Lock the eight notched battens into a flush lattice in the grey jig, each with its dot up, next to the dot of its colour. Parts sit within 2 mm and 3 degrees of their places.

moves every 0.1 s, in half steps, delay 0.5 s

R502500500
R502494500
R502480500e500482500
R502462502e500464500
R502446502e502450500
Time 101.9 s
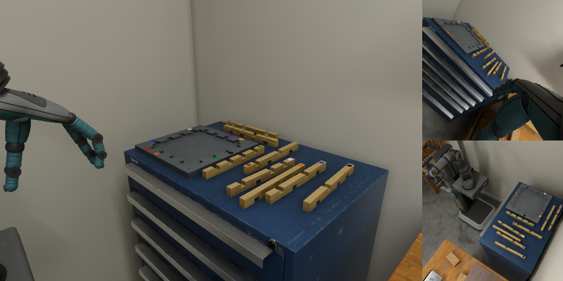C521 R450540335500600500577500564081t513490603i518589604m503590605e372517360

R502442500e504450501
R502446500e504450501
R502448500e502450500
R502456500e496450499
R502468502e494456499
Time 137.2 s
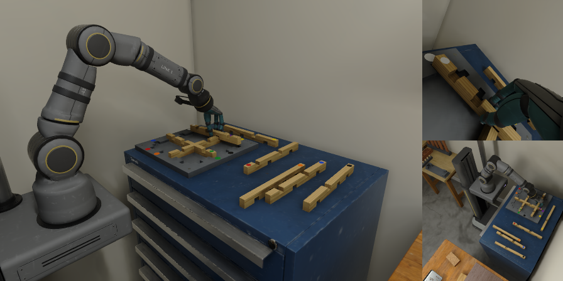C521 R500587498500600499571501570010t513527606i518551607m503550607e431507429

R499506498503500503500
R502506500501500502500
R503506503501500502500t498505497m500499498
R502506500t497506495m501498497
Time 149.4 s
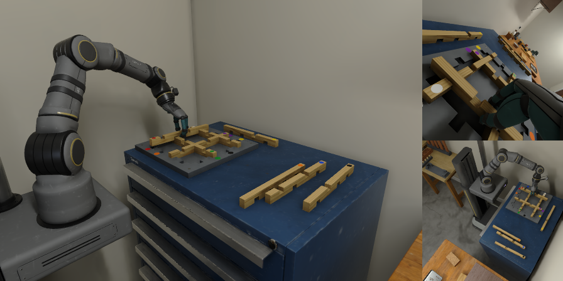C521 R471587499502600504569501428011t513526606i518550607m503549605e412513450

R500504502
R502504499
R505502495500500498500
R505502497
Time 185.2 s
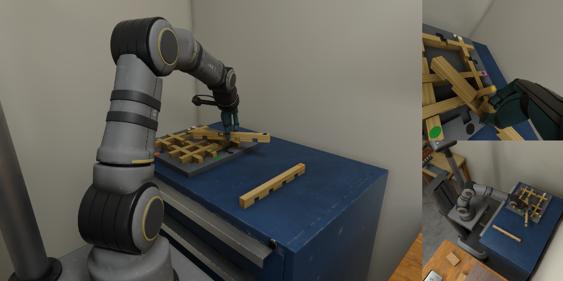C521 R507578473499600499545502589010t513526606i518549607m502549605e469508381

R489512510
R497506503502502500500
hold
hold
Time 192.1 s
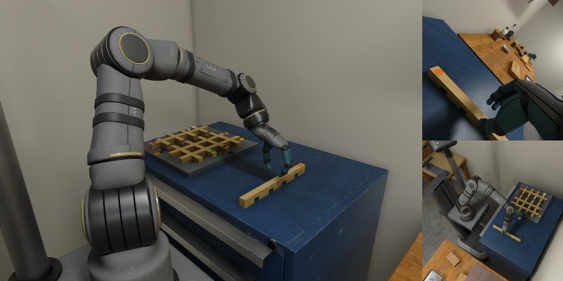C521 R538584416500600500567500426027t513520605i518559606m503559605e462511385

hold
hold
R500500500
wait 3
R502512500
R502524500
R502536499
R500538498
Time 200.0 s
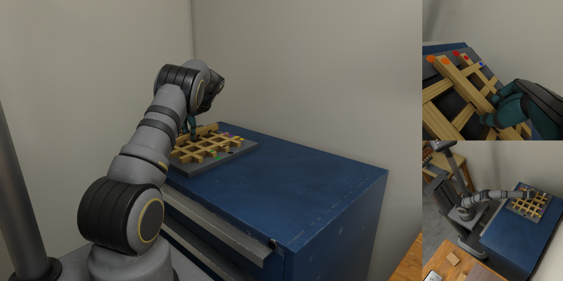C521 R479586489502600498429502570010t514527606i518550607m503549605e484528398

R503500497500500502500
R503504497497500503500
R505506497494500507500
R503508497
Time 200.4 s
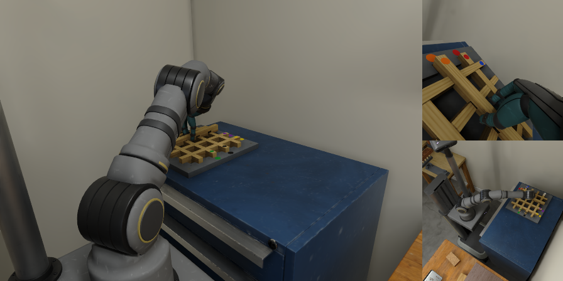C521 R479587490502600498429502570011t513527606i518550607m503549605e484528398

R503506497497500505500
R500502500
R498502501498500501500
R500502500
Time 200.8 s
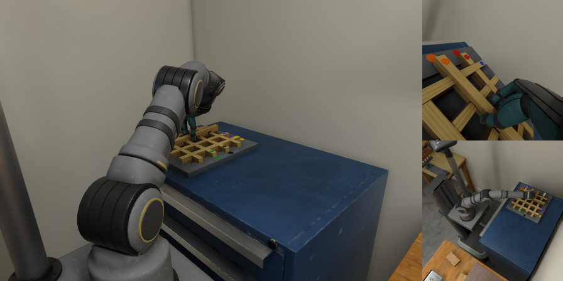C521 R479587489501600497428502570010t514527606i518550607m503549605e483528399

R503502497
R503504497
R502508499
hold
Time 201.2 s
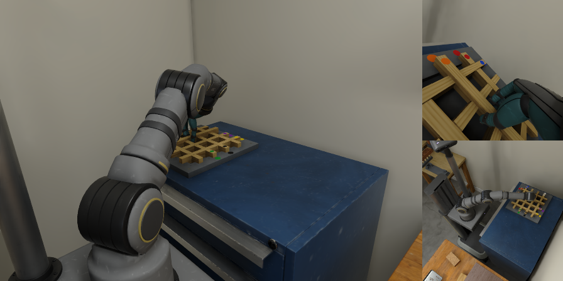C521 R479589489498600495428502570010t513527606i518550607m503549605e484530400

hold
hold
R502500499t498504499i499493498m500499500
Rt499501499i500498499m500499500
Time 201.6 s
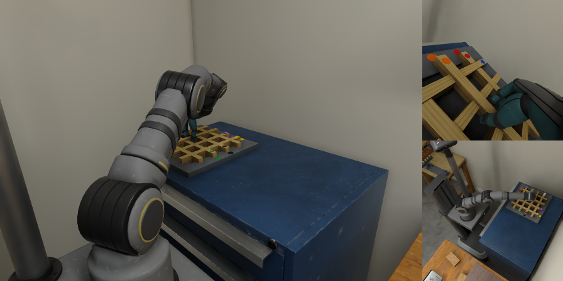C521 R479589489498600495428502570010t513527606i518550607m503549605e484531400

R502498499t500499500i500501500m500501500
Ri500502500
Rt500499500i500502500m500502500
Rt500499500i500503500m500502500
Rt500495499i500506499m500506499
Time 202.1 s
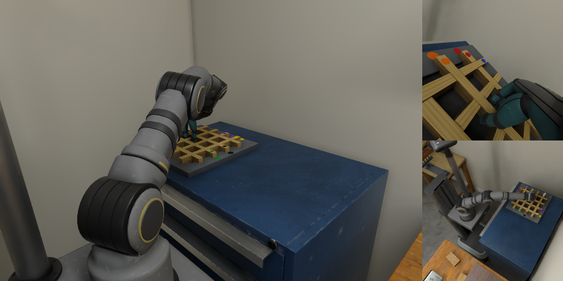C521 R479590490498600495428502570012t513526606i518550607m503550605e484531400

Rt500492499i500509499m500511500
Rt500490499i500511499m500513500
Rt499493499i500507499m500508500
Rt499497500
hold
Ri499500500
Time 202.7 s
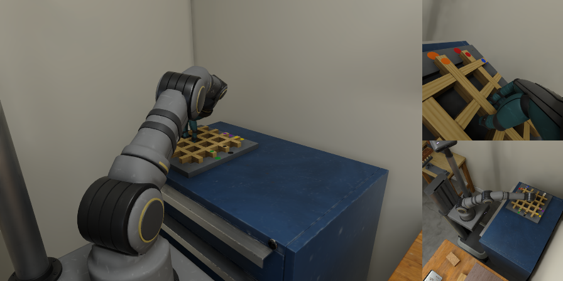C521 R479590490498600495428502570020t513522606i518555606m503554605e484531400

R500494498t500501499
R500488498
R500474498
R502462499
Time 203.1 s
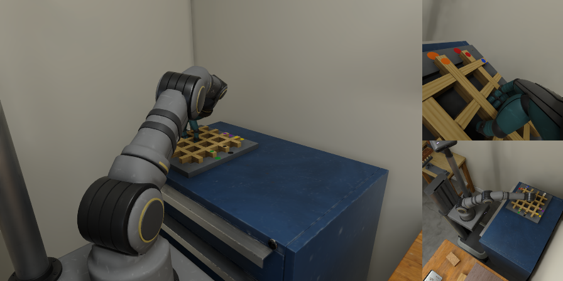C521 R479590490498600495428502570037t513514605i518564605m503564605e484531400

R502444499
R500428498
R499408496
R496396493
R485392484502500500500
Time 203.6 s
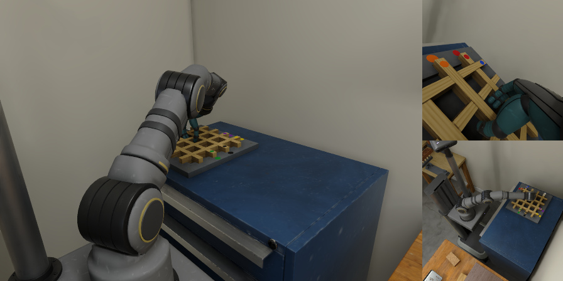C521 R479587490498600495428502570036t513515604i517564605m503564605e484531400

R472400472504500499500
R458432461507500498500
R454466454507500498500
R459492457505500497500
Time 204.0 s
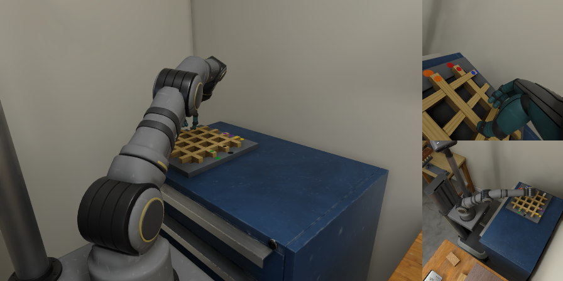C521 R479572489498600495428502570036t513515604i517564605m503564605e483529399

R469498468504500499500
R482500481
hold
R501500496500500500500
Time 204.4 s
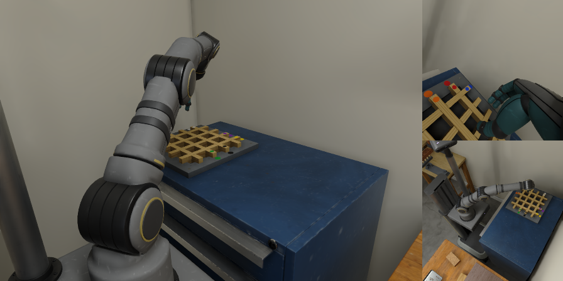C521 R473559485499600498429501570036t513515604i517564605m503564605e480522395

hold
hold
hold
hold
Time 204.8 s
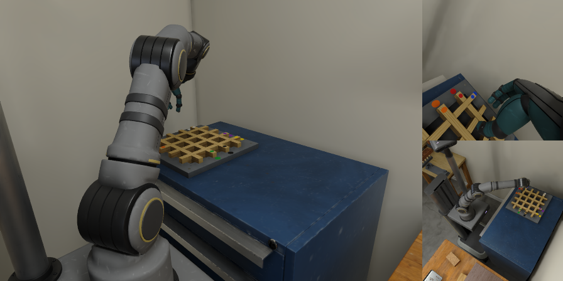C521 R468558479500600500429500570036t513515604i517564605m503564605e477513386

hold
hold
hold
hold
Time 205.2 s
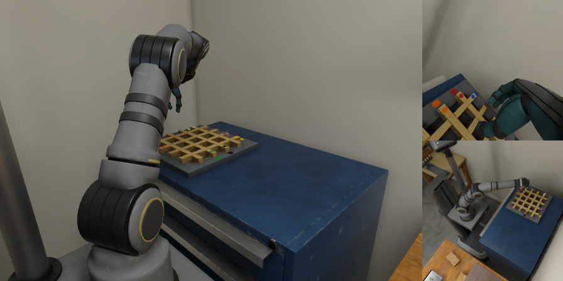C521 R468558479500600500429500570036t513515604i517564605m503564605e477513386

hold
hold
hold
hold
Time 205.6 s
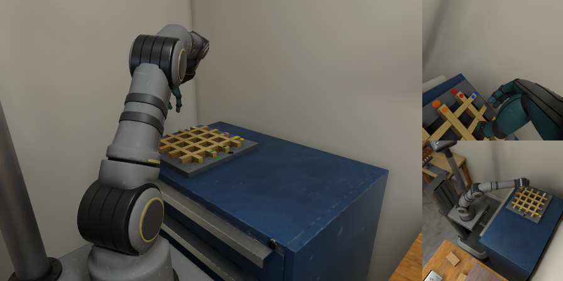C521 R468558479500600500429500570036t513515604i517564605m503564605e477513386

done
